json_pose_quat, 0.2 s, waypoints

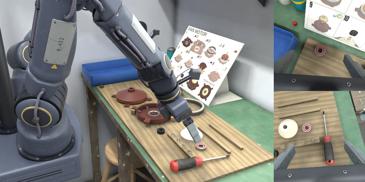R 438 -289 135, 46 -7 -88, -13 -99 0, 110. L 675 327 100, 49 14 -86, 27 -96 0, 110. Base. Camera 9 -875 568, 38 83 -41, 91 -42 0
{"right": {"position": [0.438, -0.289, 0.135], "rotation": [0.018, 0.968, -0.065, 0.241], "gripper": 0.110}, "left": {"position": [0.675, 0.327, 0.100], "rotation": [0.036, -0.955, -0.134, -0.262], "gripper": 0.110}, "base": [0.000, 0.000, 0.000]}

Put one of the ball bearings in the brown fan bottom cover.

{"left": {"position": [0.675, 0.327, 0.096], "gripper": 0.070}}
